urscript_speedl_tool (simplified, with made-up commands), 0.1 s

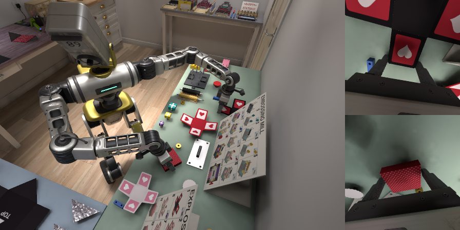R -7 755 431, 27 95 16, -50 0 87, 100. L 308 756 792, -8 100 3, -34 0 -94, 74. Base. Camera 774, 2 72 69, 100 -2 0

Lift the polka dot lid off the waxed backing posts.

right: speedl(in_tool([0.000, 0.000, 0.000, -0.02, 0.04, 0.01]), a=5)
right: rq_move(28)
left: speedl(in_tool([0.000, 0.000, 0.000, 0.00, 0.00, 0.00]), a=5)
left: rq_move(87)
set_base([0.000, 0.000, 0.00])
